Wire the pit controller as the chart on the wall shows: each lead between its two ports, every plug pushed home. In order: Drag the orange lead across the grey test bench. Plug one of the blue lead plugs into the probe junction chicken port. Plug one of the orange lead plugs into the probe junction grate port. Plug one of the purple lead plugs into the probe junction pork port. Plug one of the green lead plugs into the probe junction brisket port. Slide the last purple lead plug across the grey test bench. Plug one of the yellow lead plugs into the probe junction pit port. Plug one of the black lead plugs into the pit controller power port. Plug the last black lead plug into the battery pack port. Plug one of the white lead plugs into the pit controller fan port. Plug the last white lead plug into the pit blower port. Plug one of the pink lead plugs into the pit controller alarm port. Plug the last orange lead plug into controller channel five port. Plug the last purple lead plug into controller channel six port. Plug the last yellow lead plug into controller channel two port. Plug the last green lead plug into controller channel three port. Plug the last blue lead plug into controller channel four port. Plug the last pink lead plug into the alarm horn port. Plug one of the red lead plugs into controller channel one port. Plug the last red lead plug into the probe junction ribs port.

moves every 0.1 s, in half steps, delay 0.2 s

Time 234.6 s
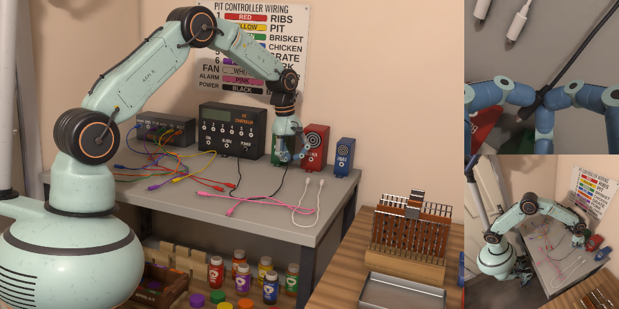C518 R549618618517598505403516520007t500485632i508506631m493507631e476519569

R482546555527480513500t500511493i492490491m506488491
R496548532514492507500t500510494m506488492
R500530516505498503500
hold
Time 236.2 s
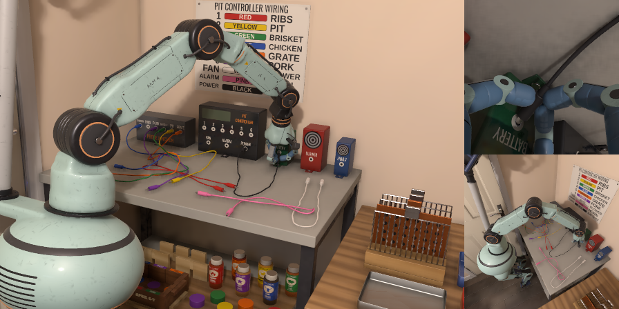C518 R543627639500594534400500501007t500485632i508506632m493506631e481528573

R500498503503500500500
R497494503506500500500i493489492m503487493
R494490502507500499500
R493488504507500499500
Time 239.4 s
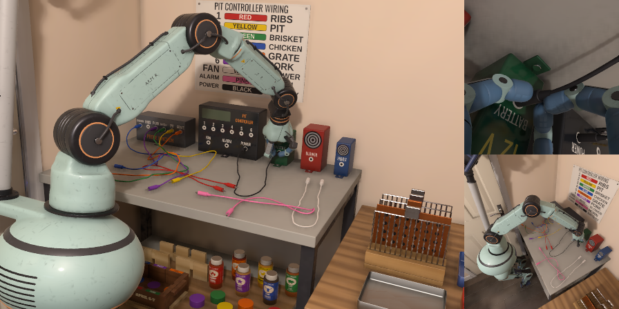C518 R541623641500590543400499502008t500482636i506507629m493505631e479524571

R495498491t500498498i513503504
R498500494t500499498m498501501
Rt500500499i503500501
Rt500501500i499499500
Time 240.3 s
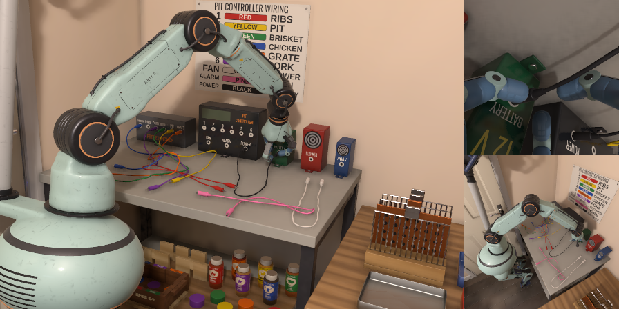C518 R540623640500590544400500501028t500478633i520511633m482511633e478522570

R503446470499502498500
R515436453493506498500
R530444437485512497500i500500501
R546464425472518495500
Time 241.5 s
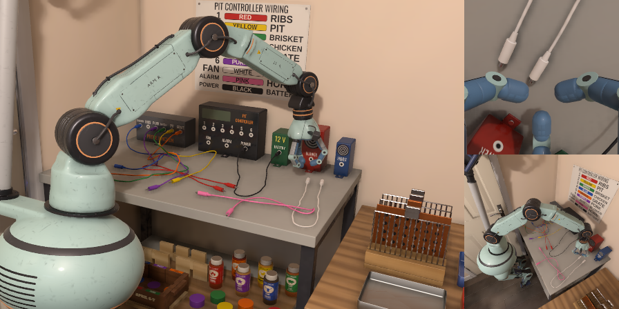C518 R562622606513599498404513526026t500479633i519510632m482510633e484526567

R500512500499500498500
hold
R500500500
R502504499
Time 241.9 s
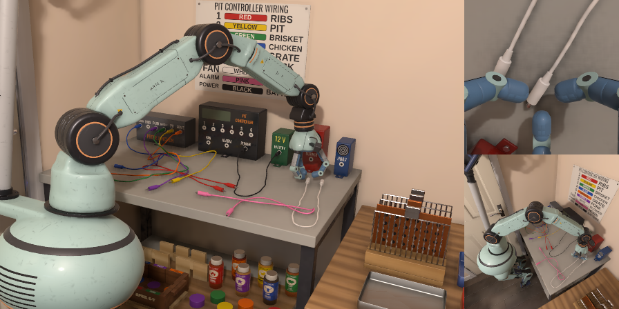C518 R563629605513599496404514525026t500479633i519511632m482510633e487530568

R502514499500498500500
R499524498
R499524498
R499518498
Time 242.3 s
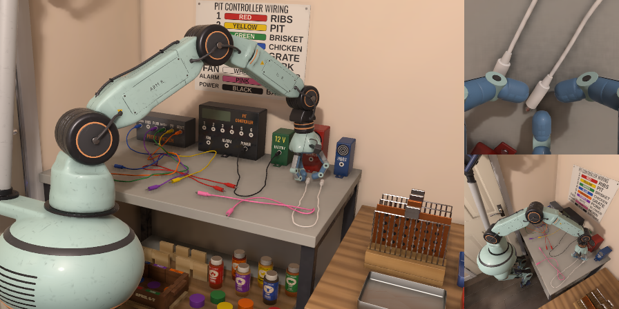C518 R563631605513599496404514525026t500479633i519511632m482510633e487530568

R500510500
hold
Rm499501501
Ri500501501
Rt500505500i496499501m503498501
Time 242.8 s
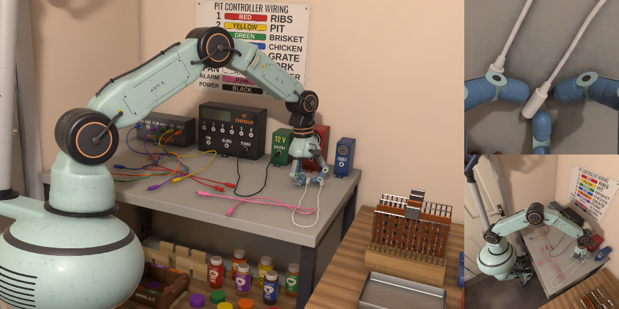C518 R563633605514599497404514525026t500479633i519510632m482510632e488532568

hold
Rt500505500i496498501m504498501
Rt500504500i496498500m504498500
Rt500499500i496498500m504498500
Ri496498500m499500500
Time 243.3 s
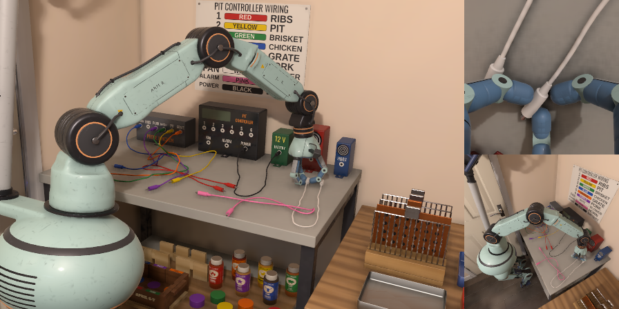C518 R563633605514599497404514525017t500484633i515509632m485508632e488532568

Ri496498500
Rt500505498i497498498m504498498
R500504500t500509495i492495494m510494494
Rt500512493i489493490m514492490
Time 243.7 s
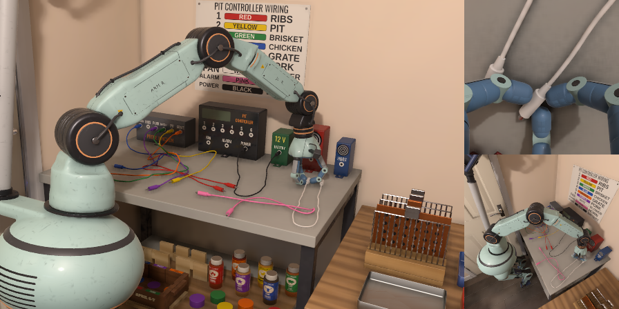C518 R563633605514599497404514525014t500482633i510506632m486508632e488532568

Rm511493492
Rt500509496i492494494m507493495
Rt500507497i495494496m503494497
Rm502493497
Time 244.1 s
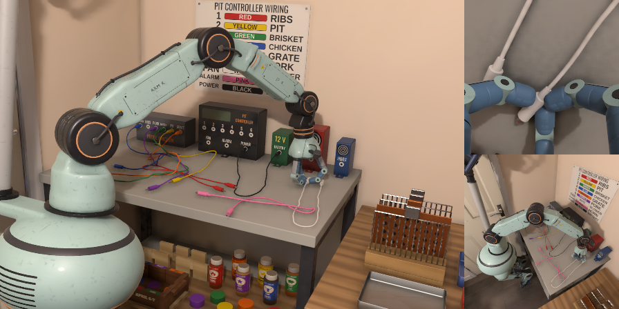C518 R563634605513599497404514525007t500485631i508507630m493507630e488532568

hold
R500498500
R500478500
R497452503
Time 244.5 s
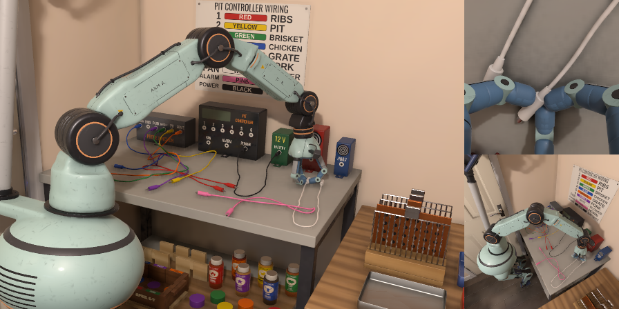C518 R563634605513599496404514525007t500485632i508507630m493507630e488532568

R479430513500498500500
R460422527
R438434541500498500500
R424456550500496500500t500509495i494492494m503491495
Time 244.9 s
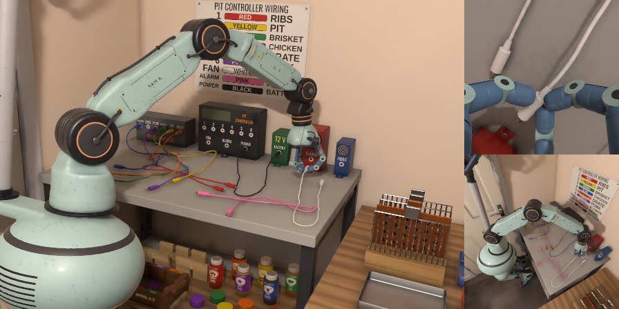C518 R560622607514599497404514524007t500485632i508507631m493507631e485527567

R415474558501494502500t500508495i496493495m502492496
R414484559504492502500
R411490559508490503500m501492496
R409496557512490505500
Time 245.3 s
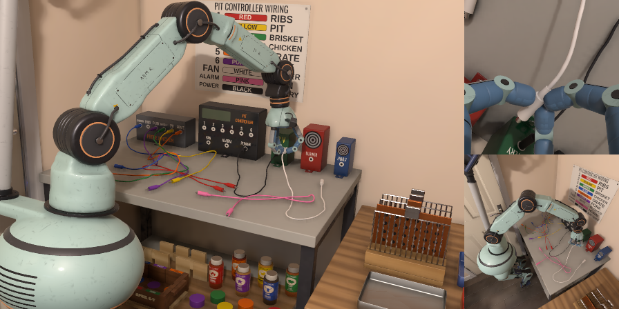C518 R543614618514599498403514520007t500485632i508506631m493507631e473517569

R412500558515492505500t500509495m502492496
R414502559518490506500t500510494i494492494m503491495
R414506559518490506500t500511493i493491492m505490493
R414510559517490507500
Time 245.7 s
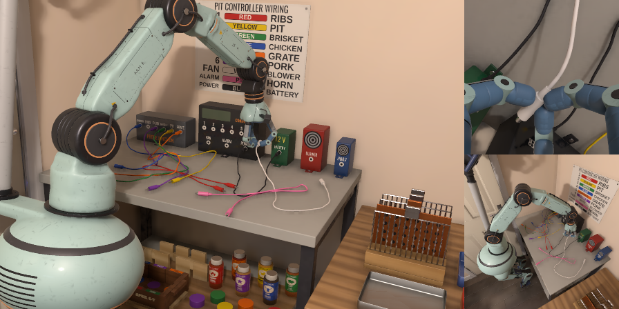C518 R523613631511599509402510515007t500485632i508506631m493507631e463511571

R414512559515490505500
R416514559515490505500
R418520561517490507500
R419526560517490507500
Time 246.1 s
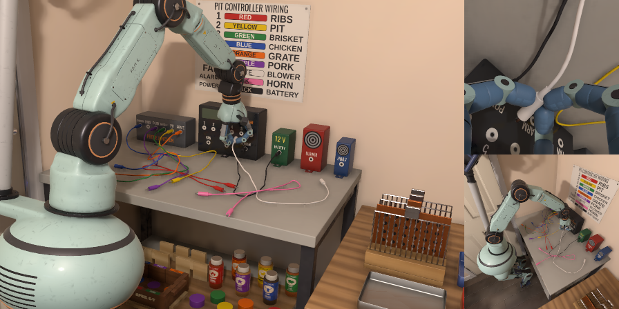C518 R504615645507598521400505508007t500485632i508506630m493507631e456508572

R423532561512494505500
R432540559508496503500
R453544549t500509494i495492494m502490495
R475542532t500510494i494491493m504490494
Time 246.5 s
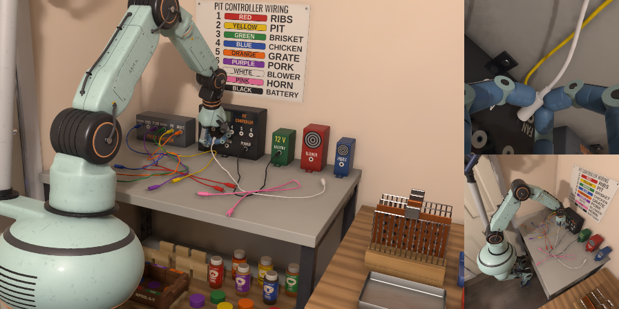C518 R486621658502595531400501502007t500485632i508506630m493507631e452510577

R490526516t500509494i495491494m502490495
R498508504503500500500t500508496i497493496m500492497
hold
Rt500509495
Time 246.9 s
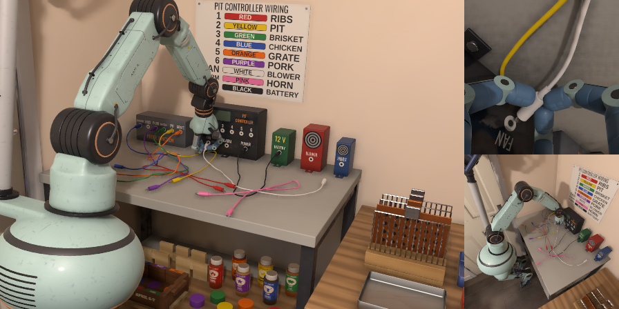C518 R481628664501595532400500502007t500485632i508506630m492506631e451515583

Rt500510494m500492497
R501500502
R502500506498500501500
R504502510496500501500
R503502513
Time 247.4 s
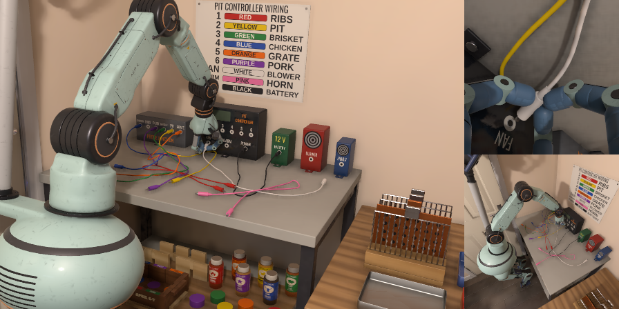C518 R481628664501594533400500502007t500485632i508506631m492506631e451515583

R503500513
R505500509
R504500507
Ri496491495m501491496
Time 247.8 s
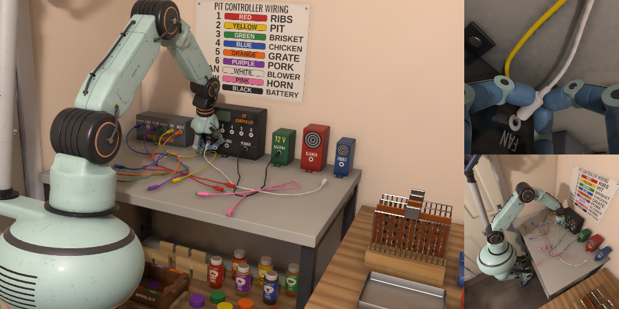C518 R482629667500595531400500502007t500485632i508506631m492506631e452517585

Rt501511493i495490493m502490495
Rt501512493i493490492m503489494
Rt501511493
Rt501511493
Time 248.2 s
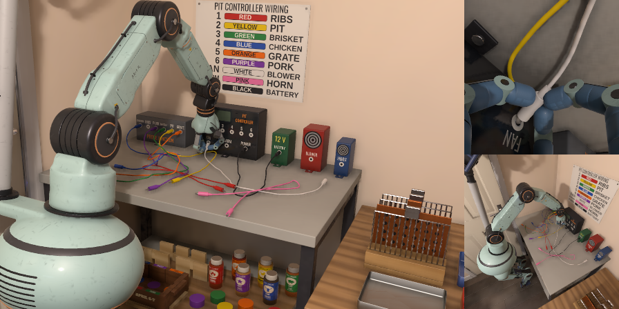C518 R482629667500595531400500502007t500485632i508506631m492506631e452517585

R500498503t501511493
R500496503503500500500
R497494503506500500500
R495492504507500499500
R494488505510500499500
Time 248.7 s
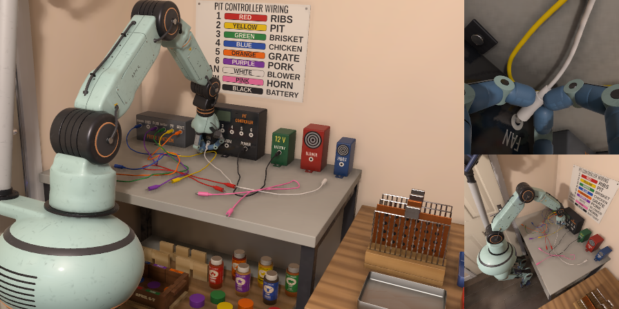C518 R482628667500595532400500502007t500485631i508506631m492506631e452517585

R491486505511500498500
R489482509511500498500
R488482510510500499500t500513493i490492492m511493490
R494484511507498499500
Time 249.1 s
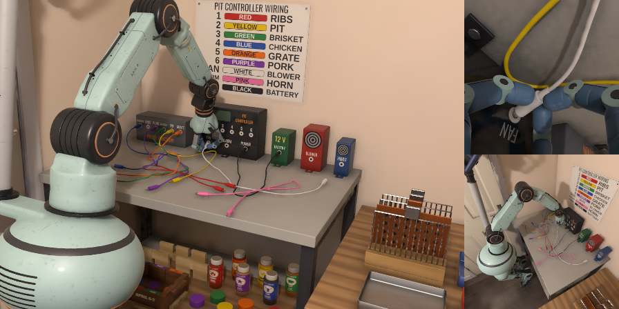C518 R481627667500593537400500502007t500484633i507506630m492505632e451515583

R498490510504498499500
R501492510t500516490m512493490
hold
hold
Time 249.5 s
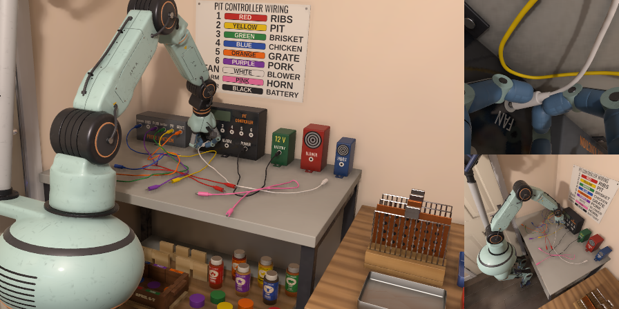C518 R479626668500591541400499502008t500483635i504507629m491505632e450513582

R504490507
R508488506503498497500
R508490509
R506492513t500516489i491490493m513492489
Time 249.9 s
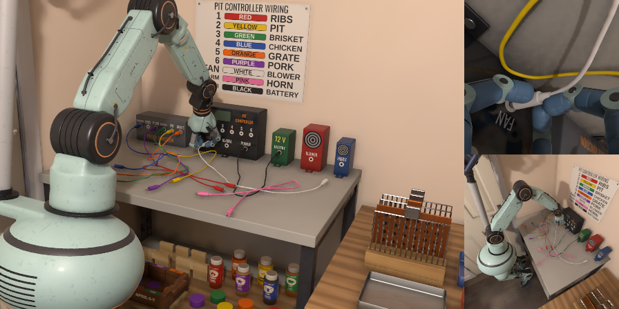C518 R479625668500591541400499502007t500484635i504508629m492505632e450513582

R506492516
R507492518
R509492519
R507494518
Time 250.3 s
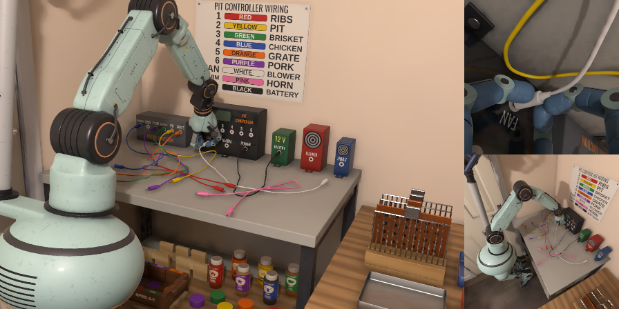C518 R480625668500591541400499502008t500484636i505508630m492506632e451514582

R509494519
R510494521
R510494521
hold
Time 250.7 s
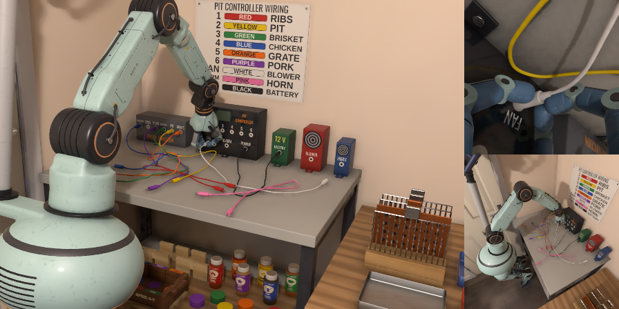C518 R481625669500591541400499502008t500485636i505509630m493507632e451515583

hold
R505494515t500514490i490491493m510491490
R504494507t500506493i498496498m502496495
R503496503t500497496i508501501m492501499
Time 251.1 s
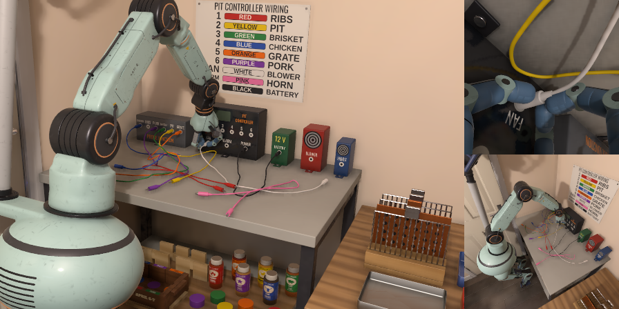C518 R481625669500591541400499502008t500485636i506509630m493507632e451515583

R500496497t500494498i512504502m489503500
R496496493t500494499i513504503m488504501
R495500491t500496499i512502503m493503501
Rt500499500i506499502m497502501
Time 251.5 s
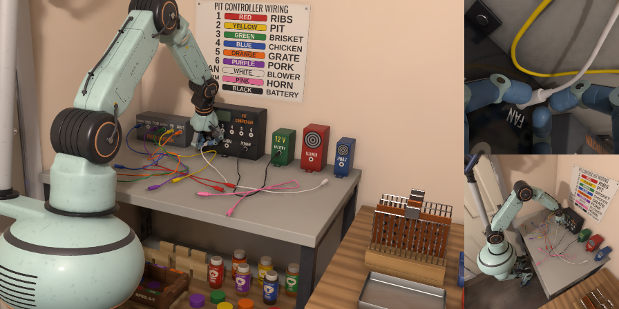C518 R481625669501591542400500502019t500481633i513511631m486508632e451513582

Ri501498501m500500501
hold
hold
R491474481497502500500i499499500
R483448465493508501500
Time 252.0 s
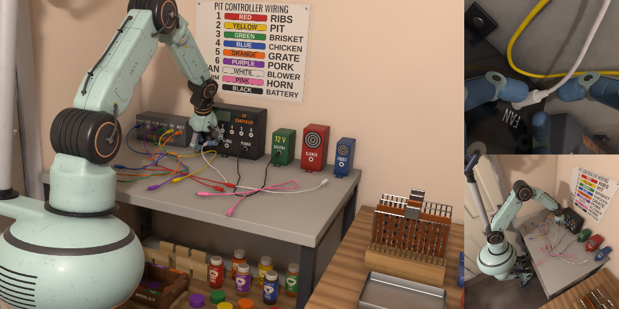C518 R480625668501591542400500501028t500478633i520511633m481511633e451513581

R476440457480520504500
R475444459466532506500
R477444459456540507500
R480446456455542510500
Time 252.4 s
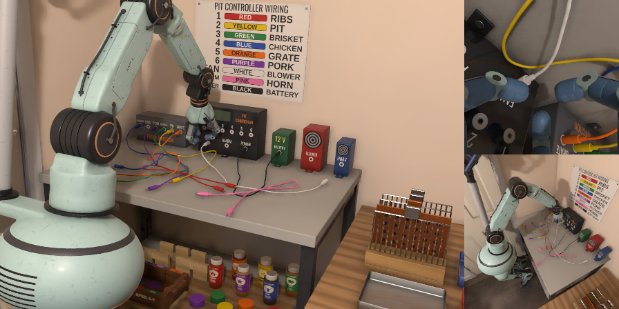C518 R477616661502593536400499509027t500478633i519511633m482510633e447507575

R480452456464536510500
R480460459474524510500
R488476474484512506500
R495492491
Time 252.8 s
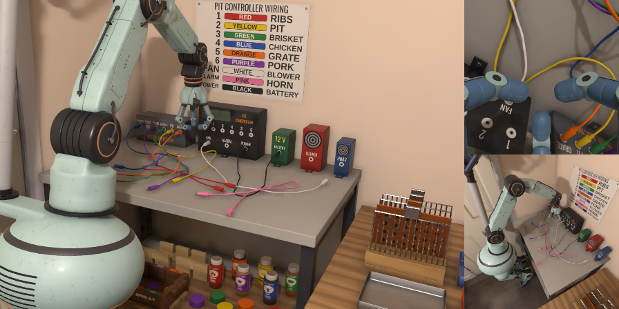C518 R473605651502600507407500537027t500479633i519510633m482510633e443504574

hold
hold
hold
B500497500
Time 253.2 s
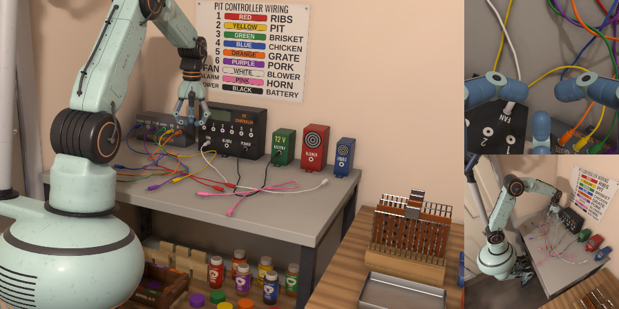C518 R471602647500600500409500542027t500479633i519510633m482510633e443504573

B500491500
B500485500
B500479500
B500474500
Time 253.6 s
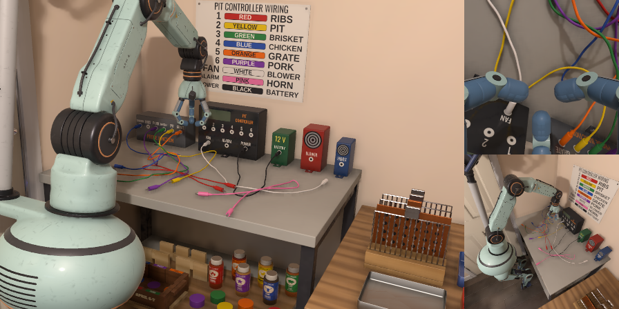C518 R472602647500600500409500542027t500479633i519510633m482510633e444504573

B500470500
B500467500
B500466500
B500466500
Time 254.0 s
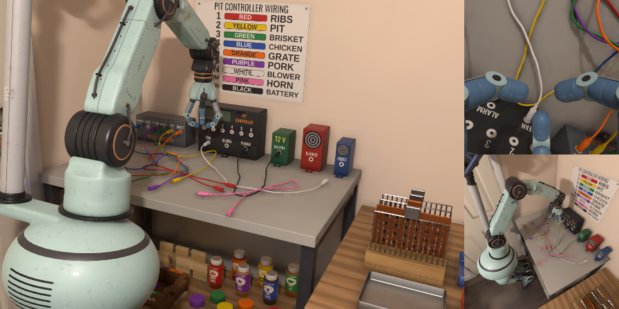C518 R482602642500600500409500542027t500479633i519510633m482510633e454504568

B500467500
B500470500
B500474500
B500479500
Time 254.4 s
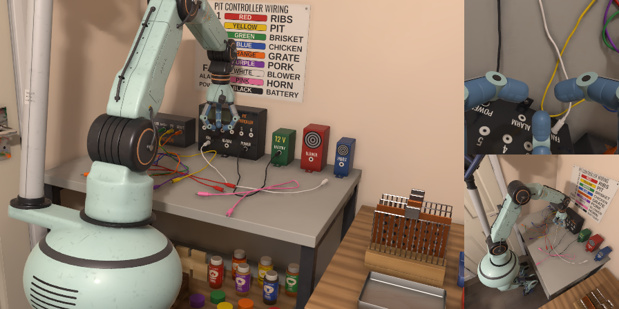C518 R496602636500600500409500542027t500479633i519510633m482510633e467504562

B500484500
B500491500
B500497500
B500499500
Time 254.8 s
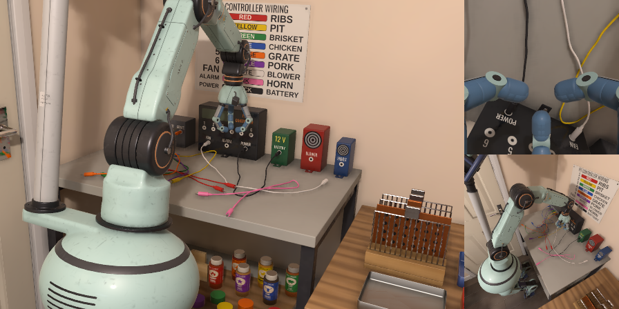C518 R505602631500600500409500542027t500479633i519510633m482510633e476504558

hold
B500498500
B500496500
B500495500
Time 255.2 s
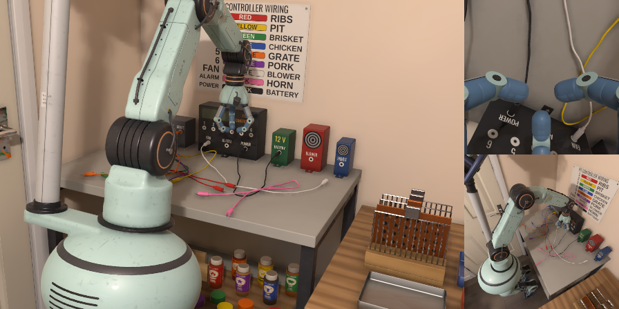C518 R505602631500600500409500542027t500479633i519510633m482510633e477504557

B500495500
B500494500
B500493500
B500492500
